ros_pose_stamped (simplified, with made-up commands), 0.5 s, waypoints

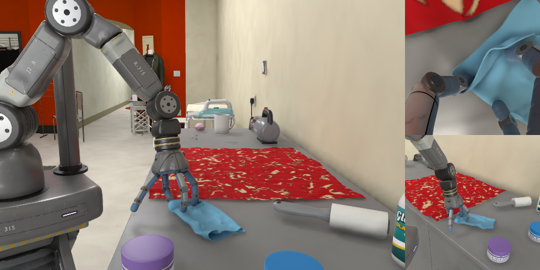R 248 292 14, 26 -4 -97, 96 -8 26, 35, tips 0 -9 122, 48 0 123, 0 40 123, -96 0 108. Camera 846 -82 316, -78 59 -19, 60 80 0
pose: {position: {x: 0.2478, y: 0.2916, z: 0.0142}, orientation: {x: 0.729, y: 0.672, z: 0.082, w: 0.102}}
gripper: {position: 0.0349}
thumb: {thumb_x: 0.0000, thumb_y: -0.0086, thumb_z: 0.1223}
index: {index_x: 0.0482, index_y: 0.0000, index_z: 0.1233}
middle: {middle_x: 0.0000, middle_y: 0.0397, middle_z: 0.1233}
ring: {ring_x: -0.0958, ring_y: 0.0000, ring_z: 0.1081}

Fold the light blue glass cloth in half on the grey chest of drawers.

pose: {position: {x: 0.2495, y: 0.2978, z: 0.0174}, orientation: {x: 0.700, y: 0.700, z: 0.098, w: 0.101}}
gripper: {position: 0.0357}
thumb: {thumb_x: 0.0000, thumb_y: -0.0091, thumb_z: 0.1229}
index: {index_x: 0.0533, index_y: 0.0000, index_z: 0.1235}
middle: {middle_x: 0.0000, middle_y: 0.0408, middle_z: 0.1232}
ring: {ring_x: -0.0978, ring_y: 0.0000, ring_z: 0.1062}
